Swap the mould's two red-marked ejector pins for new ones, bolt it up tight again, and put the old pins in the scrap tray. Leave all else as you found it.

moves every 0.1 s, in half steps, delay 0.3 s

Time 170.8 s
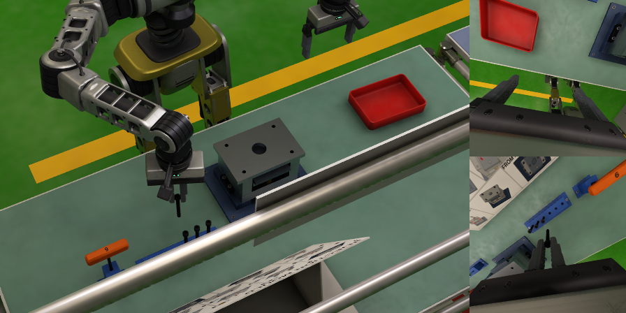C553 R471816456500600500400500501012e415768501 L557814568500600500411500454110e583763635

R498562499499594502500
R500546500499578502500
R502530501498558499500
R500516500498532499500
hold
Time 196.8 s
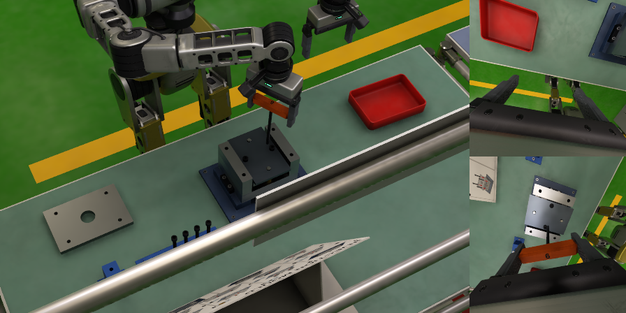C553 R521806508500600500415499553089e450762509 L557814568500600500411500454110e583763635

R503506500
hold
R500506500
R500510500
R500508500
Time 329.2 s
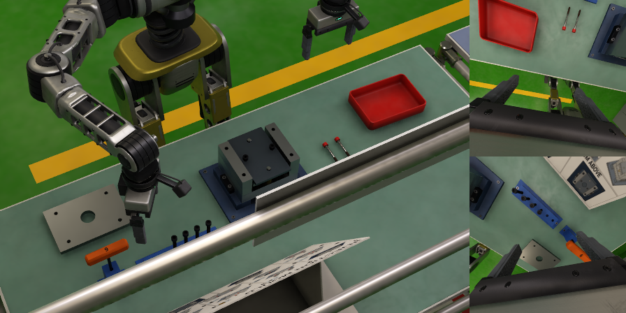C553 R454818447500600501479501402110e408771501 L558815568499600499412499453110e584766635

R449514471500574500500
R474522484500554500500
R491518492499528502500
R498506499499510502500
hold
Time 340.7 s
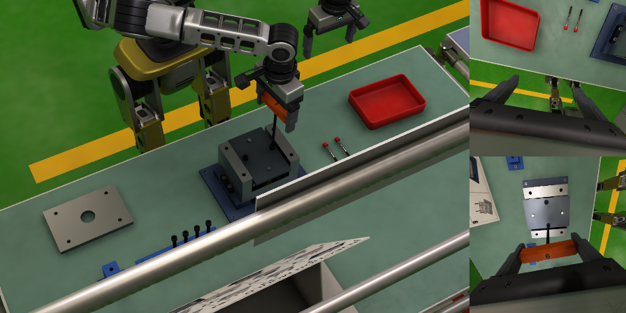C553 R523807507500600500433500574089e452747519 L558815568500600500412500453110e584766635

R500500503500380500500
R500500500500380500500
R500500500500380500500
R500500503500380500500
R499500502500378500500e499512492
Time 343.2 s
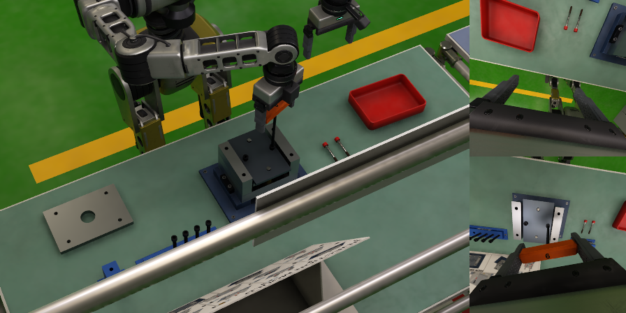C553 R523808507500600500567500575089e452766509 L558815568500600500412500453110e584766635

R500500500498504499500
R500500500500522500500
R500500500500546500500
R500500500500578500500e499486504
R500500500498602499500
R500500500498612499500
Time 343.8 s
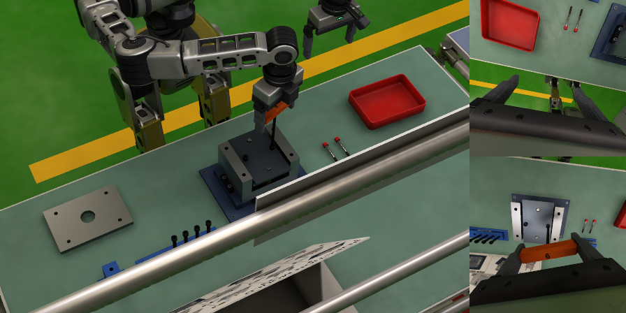C553 R523809507500600500571500570089e452766508 L558815568500600500412500453110e584766635

R500500500498616499500
R500500500500616500500
R503500500500616500500
R503500500498616499500
R502500501498616499500e499480507
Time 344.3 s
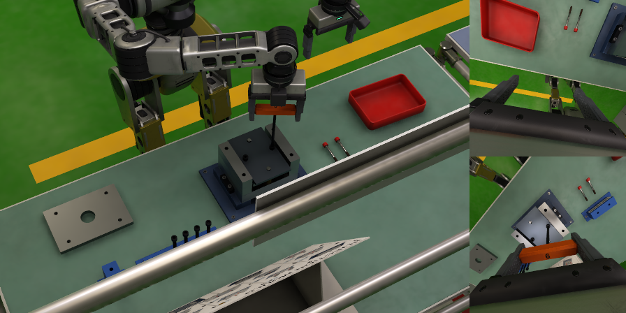C553 R523809508500600500599500489089e452763509 L558815568500600500412500453110e584766635

R501500498498616499500
R501500498498616499500
R501500498498616499500
R501500498498616499500
R501498498498616499500
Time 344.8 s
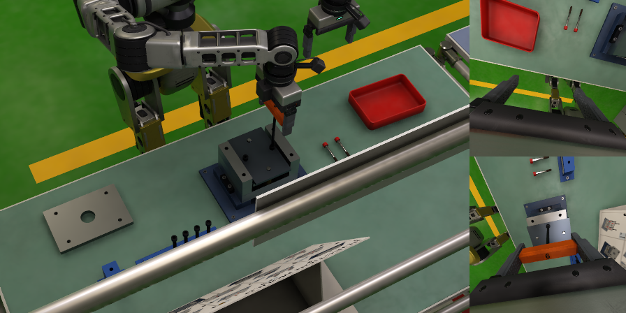C553 R523809508500600500538500408089e452759511 L558815568500600500412500453110e584766635

R501500498500616500500
R501500498500616500500e503478513
R501498498497616500500
R501500498497616500500
R501500498498616499500
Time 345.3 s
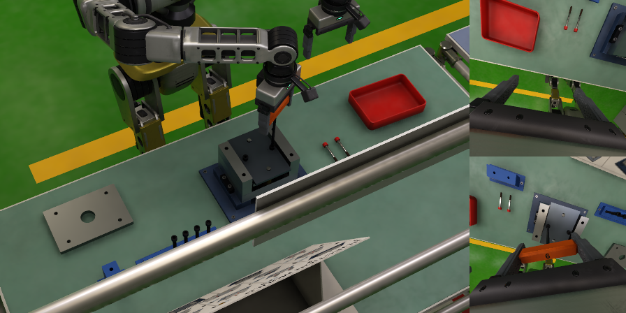C553 R524809508500600500438501422089e451756512 L558815568500600500412500453110e584766635

R500498497498616499500
R500498497498614499500
R500500497500616500500
R500500497500616500500
R500498500498616499500e506474521
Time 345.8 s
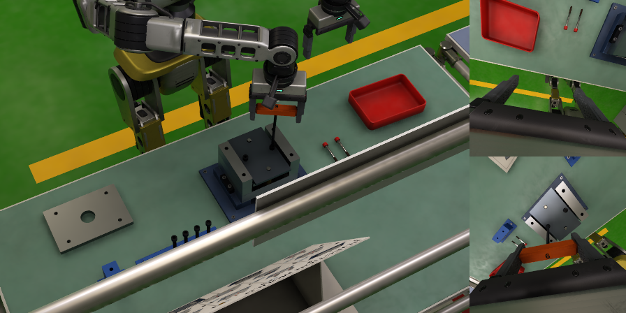C553 R524809507500600500401500516089e452751515 L558815568500600500412500453110e584766635

R500498500497608500500
R500498500497568500500
R501498498498526499500
hold
hold
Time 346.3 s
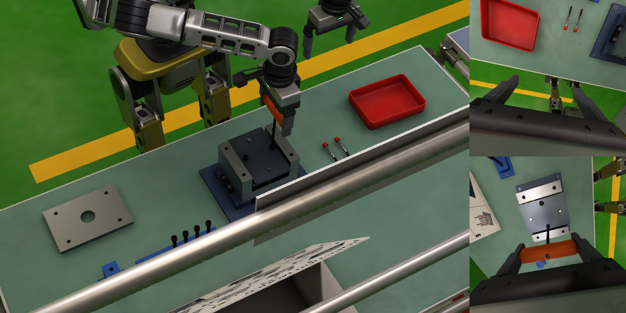C553 R523809507500600500464500593089e453746520 L558815568500600500412500453110e584766635

R501490498500492500500
R501484498498480499500
R500486500498456499500
R499496502500434500500
R500502500502408501500
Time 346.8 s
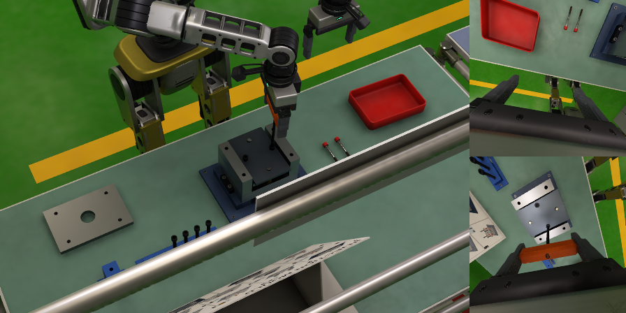C553 R523809507500600500474500596089e453746520 L558815568500600500412500453110e584766635

R500502500502390501500
R502500501500382500500
R502498501500380500500
R502500501500380500500
R500500500500380500500e498512490
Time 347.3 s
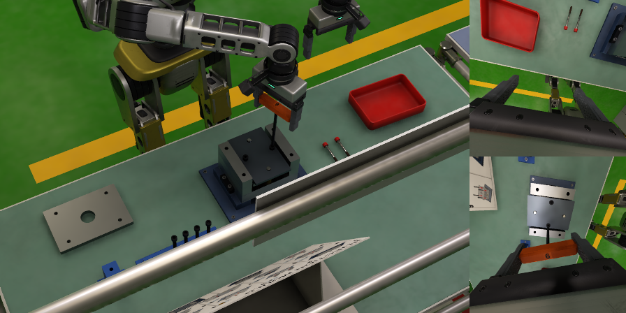C553 R524807507500600500419500558089e452749517 L558815568500600500412500453110e584766635

R499500502500380500500
R499500502500380500500
R499500502500380500500
R500500500500380500500
R502500501500380500500
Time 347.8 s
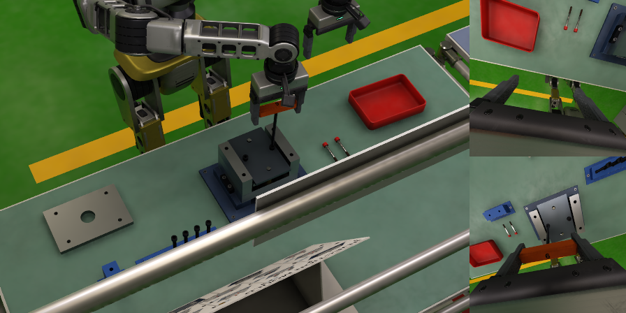C553 R524807507500600500411500454089e452753514 L558815568500600500411500453110e584766635

R499500502500380500500
R499500502500378500500
R497500500500378500500e497510495 L500500500
R500500500500380500500
R500498500500380500500
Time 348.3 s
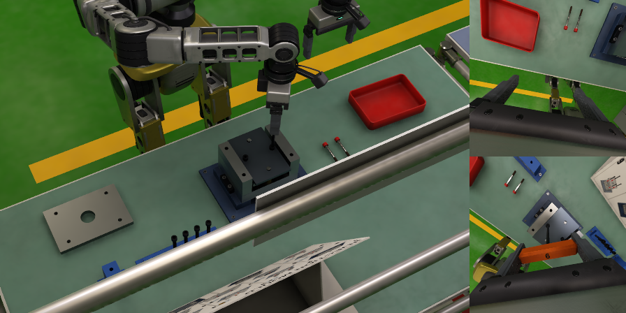C553 R524807508500600500501500400089e452758511 L558815568500600500412500453110e584766635

R500500500502380501500
R498500499502378501500
R500500500500378500500
R498500499500380500500e500506497
R500500500500380500500
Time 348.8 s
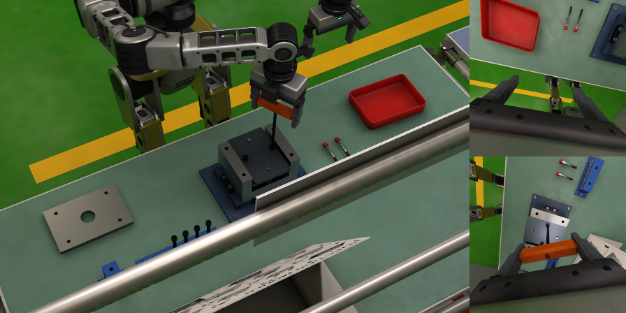C553 R523807508500600500590500456089e452762510 L558815568500600500412500453110e584766635

R501500498500386500500
R500502500500420500500
R500504500500458500500
R500508500500482500500
R500510500
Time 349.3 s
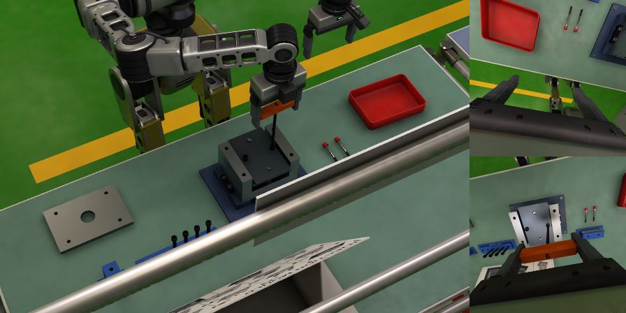C553 R523807507500600500580500560089e452765509 L558815568500600500412500453110e584766635

R500508500
hold
hold
R500500500
R500500500500504500500
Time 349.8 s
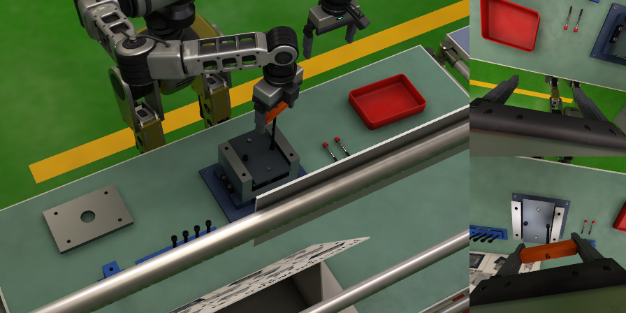C553 R523809507500600500567500575089e452766508 L558815568500600500412500453110e584766635

R500500500500522500500
R500500500500546500500
R500500500498578499500
R500500500498602499500
R500500500498612499500
R500500500500616500500e498482506
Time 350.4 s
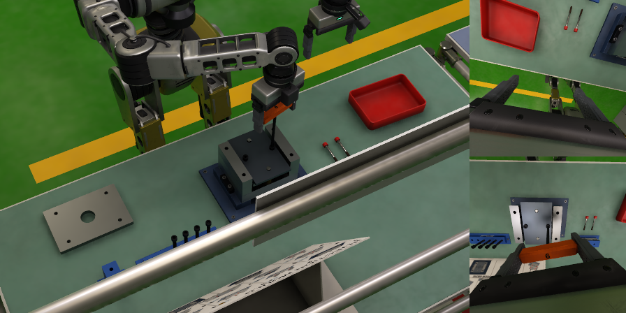C553 R523809507500600500578500562089e452766508 L558815568500600500412500453110e584766635

R500500500500616500500
R502500501498616499500
R502500501498616499500
R503500500498616499500
R501500498500614500500
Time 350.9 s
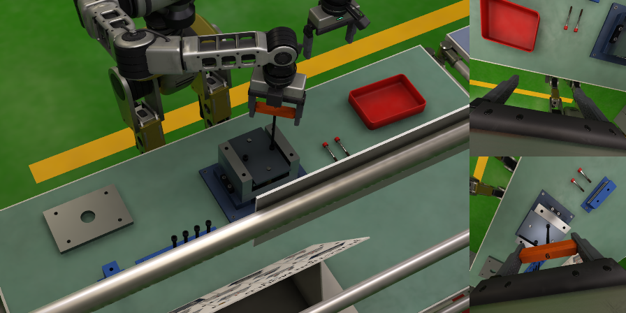C553 R523809508500600500595500468089e451763509 L558815568500600500412500453110e584766635

R501500498500616500500
R501500498498616499500e501480508
R501500498498616499500
R501500498498616499500
R501498498497616500500
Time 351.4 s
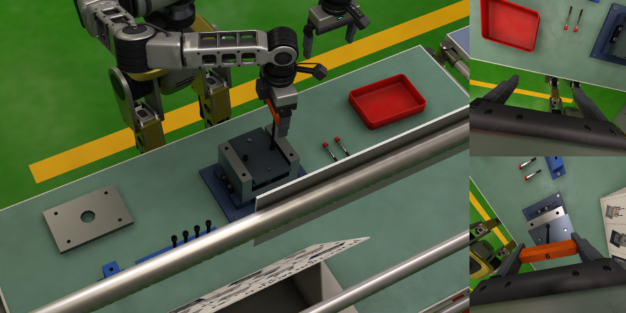C553 R523809508500600501518501402089e451760510 L558815568500600500412500453110e584766635

R501498498499616502500
R501500498498616499500
R500500497498616499500
R500498497498616499500e503478513
R500500497500616500500
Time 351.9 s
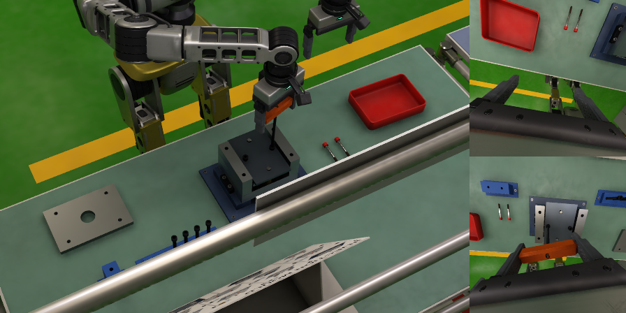C553 R524809508500600500423500437089e452756513 L558815568500600500412500453110e584766635

R501500498498616499500
R500498500497616500500
R500498497498616499500
R500498497500616500500e503476518
R500498497500608500500
